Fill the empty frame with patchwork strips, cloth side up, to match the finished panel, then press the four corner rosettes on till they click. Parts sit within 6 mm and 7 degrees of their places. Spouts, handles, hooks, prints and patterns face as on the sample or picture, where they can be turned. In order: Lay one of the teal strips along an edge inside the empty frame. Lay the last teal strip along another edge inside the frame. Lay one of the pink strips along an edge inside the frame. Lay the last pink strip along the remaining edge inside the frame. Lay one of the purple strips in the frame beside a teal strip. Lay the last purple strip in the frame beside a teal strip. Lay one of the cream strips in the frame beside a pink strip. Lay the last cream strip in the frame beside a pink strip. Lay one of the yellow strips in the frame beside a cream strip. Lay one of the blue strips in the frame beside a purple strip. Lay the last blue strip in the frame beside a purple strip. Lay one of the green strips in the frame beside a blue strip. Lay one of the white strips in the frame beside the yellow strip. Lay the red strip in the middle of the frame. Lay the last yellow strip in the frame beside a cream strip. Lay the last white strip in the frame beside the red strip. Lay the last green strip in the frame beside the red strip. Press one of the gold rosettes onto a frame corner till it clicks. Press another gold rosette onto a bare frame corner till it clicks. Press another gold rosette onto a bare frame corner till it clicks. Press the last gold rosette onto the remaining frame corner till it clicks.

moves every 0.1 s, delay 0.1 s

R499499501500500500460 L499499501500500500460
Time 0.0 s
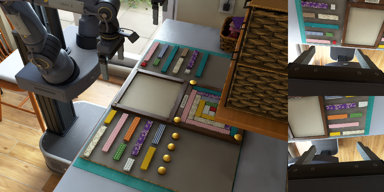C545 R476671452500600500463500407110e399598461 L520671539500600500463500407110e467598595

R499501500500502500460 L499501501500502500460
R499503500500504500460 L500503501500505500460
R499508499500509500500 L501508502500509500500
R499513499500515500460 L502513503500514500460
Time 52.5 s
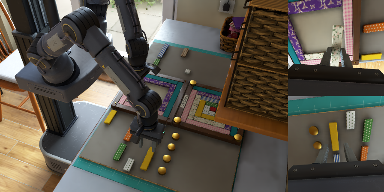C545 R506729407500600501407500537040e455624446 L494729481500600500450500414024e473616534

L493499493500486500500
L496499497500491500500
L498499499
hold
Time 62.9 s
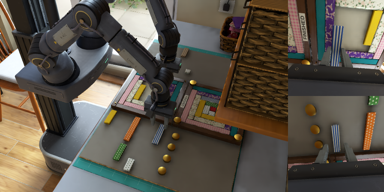C545 R517729435500600500407500537040e461621461 L527729498500600500407500537024e500623555

R499502501 L498501499501500500500
R499506501 L496504494502500499500
R499511501 L492508488503500499500
R499515501 L489511482503500498500
R499518501499499500500 L489512482503500498500
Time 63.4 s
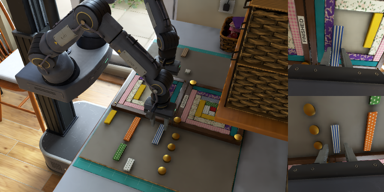C545 R517732435500600500407500537040e463623461 L525731494501600503407500537024e499626549

R499518501 L492510486503500499500
R499516501 L495509492
R499513501 L497509496
R499509501 L498507498
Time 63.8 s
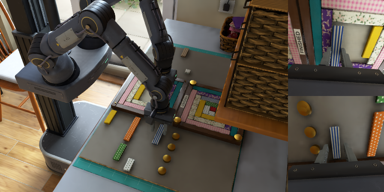C545 R517740435500600500407500536040e466627460 L522736489502600507407499537024e498629543

R499506501 L498503498
L499502498498500500500
L501503499495500501500
L502504500495500502500
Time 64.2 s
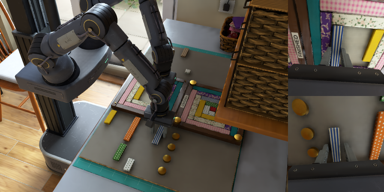C545 R517742435500600500407500536040e467628460 L522738488502600505407500537024e499630543

L503502501497500502500
L502501501498500501500
hold
hold
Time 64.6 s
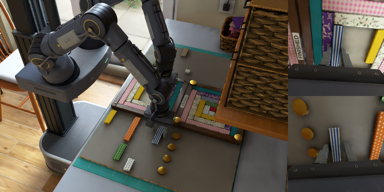C545 R517742435500600500407500536040e467628460 L523739488500600500407500537024e501631545

R500499500500500500460 L500499501500500499516
hold
R499500501
L500499501500500500500
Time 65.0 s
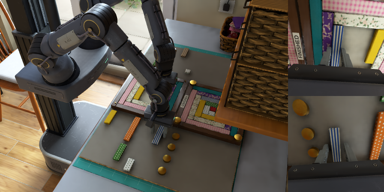C545 R517742435500600500407500536040e467628460 L523739488500600500407500537032e501631545

hold
hold
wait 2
R499498501
R499496501 L499497504
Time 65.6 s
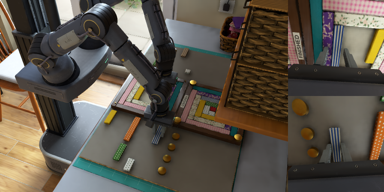C545 R517742435500600500407500536024e467628460 L523739488500600500407500537040e501631545

R499491502500498500500 L498493510
R499483505500494500500 L498485521
R498477510500490500500 L498479533
R497474516500486500500 L497478544
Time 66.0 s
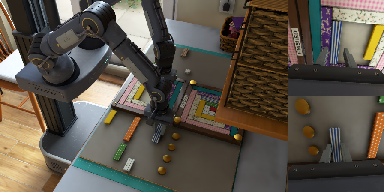C545 R517738436500600500405500530024e464624461 L523735494500600500407500537040e499624552

R497475522500482500500 L495482551
R496482528500480500500 L495488555
R495491532500480500500 L496495554
R494496536500481500500 L496498554
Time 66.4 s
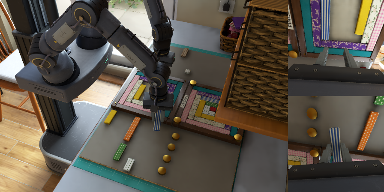C545 R515729446500600500400500504024e459617465 L521729515500600500407501537040e496614569

R494499539500481500500 L495499554
R494499540500480500500 L495499554
R494499540500480500500 L495500552
R493499540500480500500 L496500544
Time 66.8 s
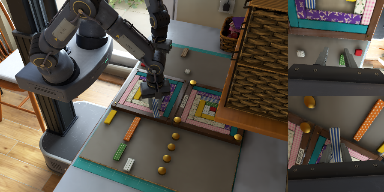C545 R513729463500600499403500475024e457614470 L519728538500600500407500537040e491609584

R493500540500480500500 L497500535
R493500541500480500500 L498499523
R493500541500481501500 L498499512
R494499540501480500500
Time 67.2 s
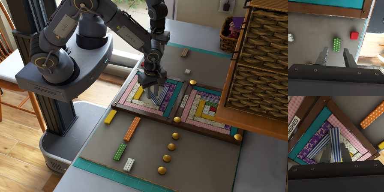C545 R510729480500600499415500448024e457612477 L518729551500600500407500537040e489608590

R494499539501480500500 L499499501
R494499538500481500500 L499499500
R494500536500481500500
R494500532500480500500
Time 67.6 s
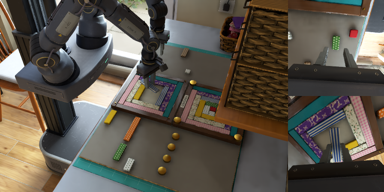C545 R508729497500600500433500426024e457612483 L518729552500600500407500537040e489608590

R495499528500480500500
R496499520500483500500
R497499515501485500500
R498500509501490500500
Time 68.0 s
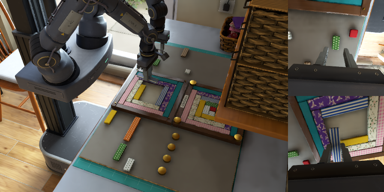C545 R506729507500600500456500410024e458612485 L518729552500600500407500537040e489608590

R498500504500494500500
hold
R499499500
hold
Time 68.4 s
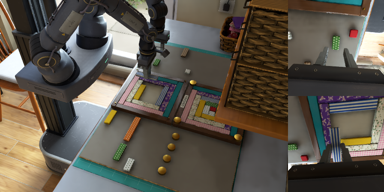C545 R506729509500600500464500407024e458612485 L518729552500600500407500537040e489608590

hold
L499500500
R502503498500500501500 L499504500
R505506496501500502500 L499509500
R510510494502500503500 L499514499
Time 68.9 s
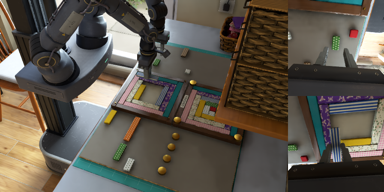C545 R507730509498600500464500407024e460614485 L518731552500600500407500537040e490609589

R513511493502500504500 L499517499
R511511494501500504500 L500518500
R507509495501500503500 L499517500
R503508497 L499515500
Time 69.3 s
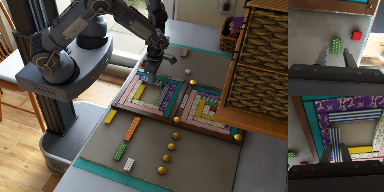C545 R512735506493600502464499407024e466620482 L518738552500600500407500537040e495612585

R501508499 L499512499
R502505499500500499500 L500508500
R502502499500500498500 L499504500
R501503500498500496500
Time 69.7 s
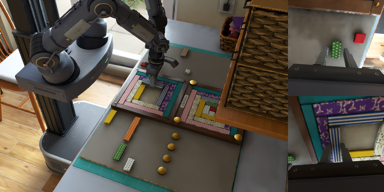C545 R513737506494600503464500407024e467622482 L518742552500600500407500537040e498614583

R500505501497500494500
R499504501498500495500
R498502501
R498500501500500499500
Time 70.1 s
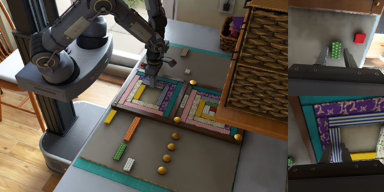C545 R513739506500600500463500407024e467621485 L518742552500600500407500537040e498614583

hold
hold
R499499500500500500516 L499499500500500500460
hold
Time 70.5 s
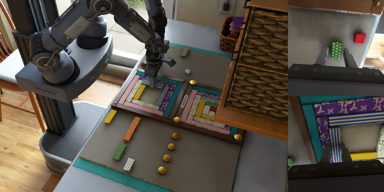C545 R513739506500600500463500407024e467620486 L518742552500600500407500537040e498614583

hold
hold
hold
hold
R499499499500501500500
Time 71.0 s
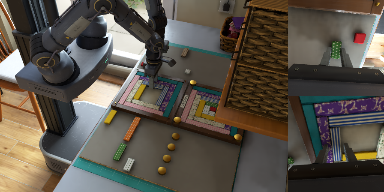C545 R513739506500600500463500407040e467620486 L518742552500600500407500537024e498614583

R498497497500503500500 L499496499500497500500
R497493492500507500500 L498492497500493500500
R495485482500512500500 L497484494500488500500
R493479472500517500500 L496477491500483500500
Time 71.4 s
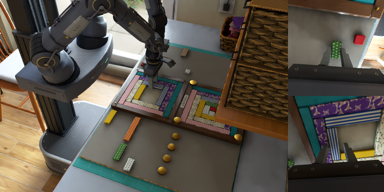C545 R512737504500600500457500410040e466619485 L518740551500600500405500530024e497614583

R490479460500519499500 L494473486500481500500
R487482452500520500500 L493475482500480500500
R487488448500520500500 L492483477500480500500
R487495448500519500500 L491491475500481500500
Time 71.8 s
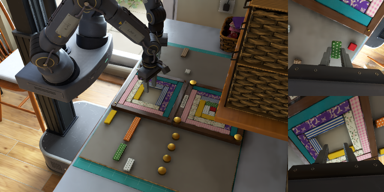C545 R508729484500600500431500428040e456612475 L515729543500600500400500498024e489607581

R486498446500520500500 L491496473500480500500
R486499446500520500500 L490498472500480500500
R486499446500520500500 L490500471500480500500
R486500446500520500500 L490500471500480500500
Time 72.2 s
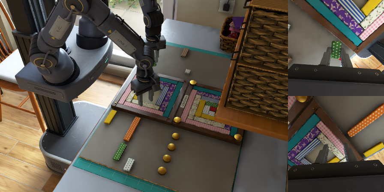C545 R502729460500600500413500451040e451611466 L512729531500600500405500469024e487607571

R487500447500520500500 L490500472500480500500
R487499447499519500500 L490499473499480500500
R486499447499520500500 L490499473499480500500
R487499448500520500500 L490499473500481500500
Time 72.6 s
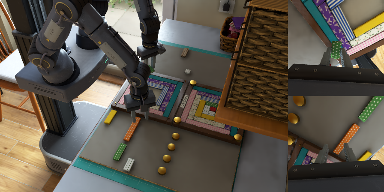C545 R497729437500600500402500479040e448612457 L508729519500600500418500442024e484608561

R487499448500519500500 L490500473500481500500
R486499447500520500500 L491500474500480500500
R487500449499520500500 L492499478500480500500
R488500451499520500500 L493499482499480500500
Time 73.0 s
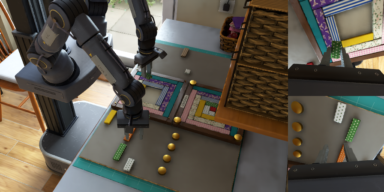C545 R492729415500600500400500509040e446616449 L504729508500600501438500421024e480609552

R490499459500519500500 L495499487499480500500
R492498470500517500500 L497500491500482500500
R494499482499514500500 L498499495500487500500
R497499492499509500500 L498499498500492500500
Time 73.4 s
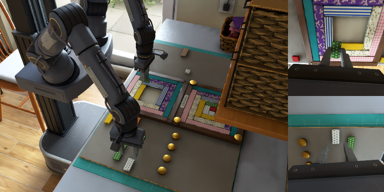C545 R488729400500600500406500534040e447619445 L503729503500600500460500408024e477610547

R499499498
hold
hold
hold
R500501501 L502502500
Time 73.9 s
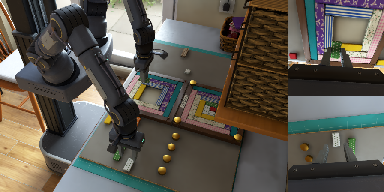C545 R488729400500600500407500537040e447620444 L502729503500600500463500407024e477610546

R500506501 L506505498
R499511501 L512510495
R499515502 L517513492
R499517502 L516514493
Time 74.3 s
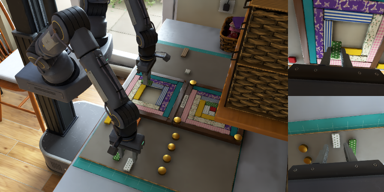C545 R488733400500600500407500537040e449622443 L507733501500600501463500407024e481614543

R500518502 L510512496
R500515502 L504510499
R499513502 L501509500
R499510501 L500508501
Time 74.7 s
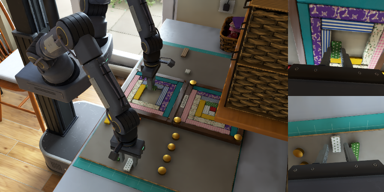C545 R488741400500600500407500537040e451626441 L510738499500600500463500407024e483617540

R499505501 L499506503
R500502501 L498503505
L497500506
hold
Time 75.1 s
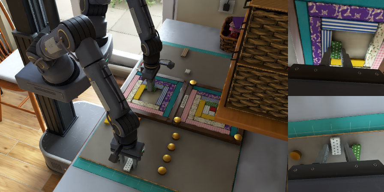C545 R488743400500600500407500537040e452627441 L510739501500600500463500407024e484618540

hold
L499499501500500500500
hold
hold
hold
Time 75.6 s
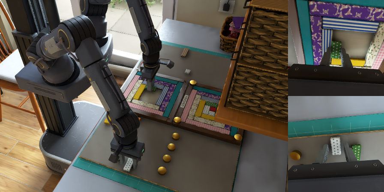C545 R488742400500600500407500537040e452627441 L510739501500600500463500407024e484618540

R499498501500500500460 L499500501500500500516
hold
L499499501
hold
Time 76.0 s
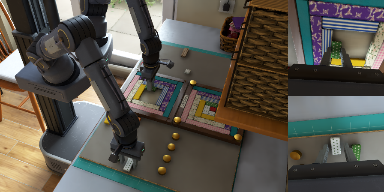C545 R488742400500600500407500537037e452627441 L509739501500600500463500407034e483618540

hold
hold
R500499502 L500499501500501500500
R501496504 L500496502500503500500
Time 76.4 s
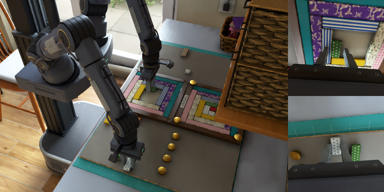C545 R488742400500600500407500537024e452627441 L509739501500600500463500407040e484618540

R501491509 L500492504500507500500
R502482518 L499485507500513500500
R504476528 L498480511500517500500
R506473539 L496478515500519500500
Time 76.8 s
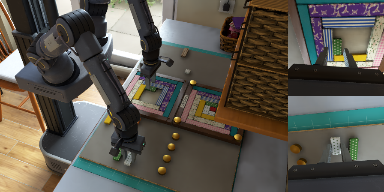C545 R489736407500600500407500536024e450621446 L509734503500600500448500415040e483614545

R507475547 L496482519500520500500
R508482552 L496489524500520500500
R508491553 L496495526500520500500
R509496555 L495498528500520500500
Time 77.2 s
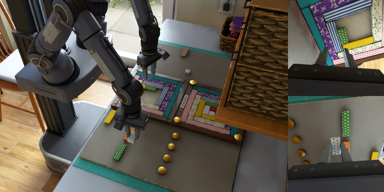C545 R493729428500600500407500536024e449612459 L508729512500600500425500434040e484609556

R509499555 L495500527500519500500
R509500555 L495500528500520500500
R509499555 L495500529500520500500
R508499554 L494499528500519500500
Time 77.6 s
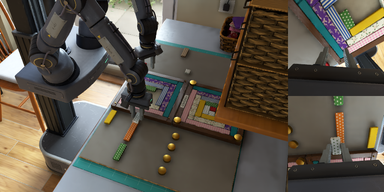C545 R497728451500600500407500537024e451609471 L506729524500600500409500459040e485607566

R508500554 L494499528500519500500
R508499554 L495499528500520500500
R508499554 L495500528500520500500
R508499550 L495500526501519500500
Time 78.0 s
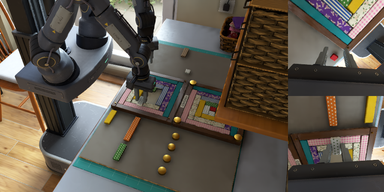C545 R500728474500600499407500537024e452608484 L503729536500600499401500487040e484605576

R508500547 L495500525501520500500
R506500539 L495499522500520500500
R504499528 L496499518500520500500
R502499516 L497499513500519500500
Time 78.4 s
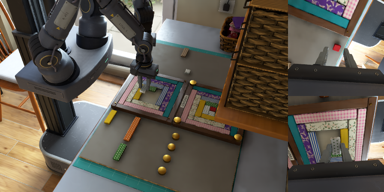C545 R503728491500600499407500537024e453609494 L502729545500600500401500517040e483604584

R500499508 L498500509500517500500
L498500506500513499500
L499499503500508499500
L499499501
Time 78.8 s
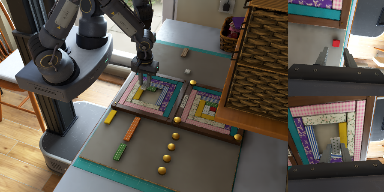C545 R503728493500600500407500537024e453609495 L501729548500600499407501536040e483604587

hold
hold
R500501500 L499501500
R500504499 L499505500
R500508498 L499509500
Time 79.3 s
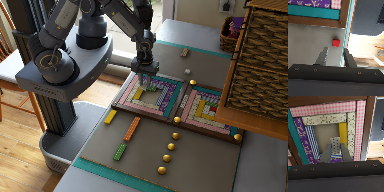C545 R503729493500600500407500537024e454609495 L501730548500600500407500536040e484604586

R500512496 L499514499
R500514495 L499517499
R500513496 L499518499
R500511498 L499517499
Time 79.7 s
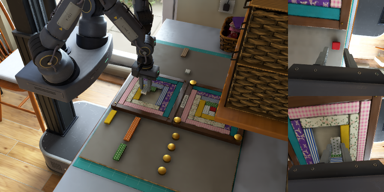C545 R504735491500600500407500536024e458612495 L501737548500600500407500536040e489608580

R499510499 L499515500500500500500
R499508500 L499512500
R499506502 L499507500
R498504503 L499503500
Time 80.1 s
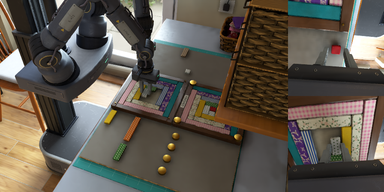C545 R504739491500600500407500537024e460615495 L501742548500600500407500536040e492610575

R497501504 L499501500
R497500504
R499499502
hold
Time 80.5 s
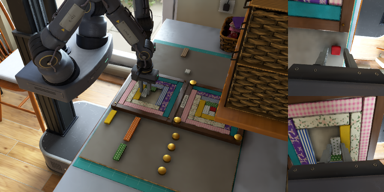C545 R503739493500600500407500537024e460615496 L501743548500600500407500536040e493611575

hold
R499499499500500500516 L499499500500500500460
hold
hold
hold
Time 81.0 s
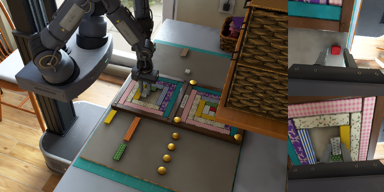C545 R503739493500600500407500537038e460615496 L501742548500600500407500536040e493611575

hold
hold
R499499500 L499499499
R497497498 L500496496
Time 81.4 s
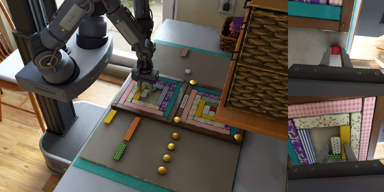C545 R503739492500600500407500537040e460615496 L501742548500600500407500536024e493611575

R492492494 L501491491
R485484487 L504483482
R477480480 L506477472
R468479471 L508474461
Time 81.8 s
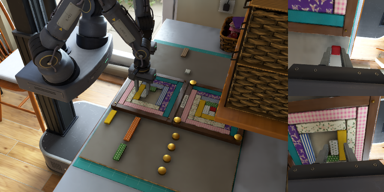C545 R498733487500600500407500537040e454609492 L503736541500600500407500536024e490609577

R462483467 L510476453
R460489465 L511484449
R460495464500500500500 L511491448
R460499464 L511497450
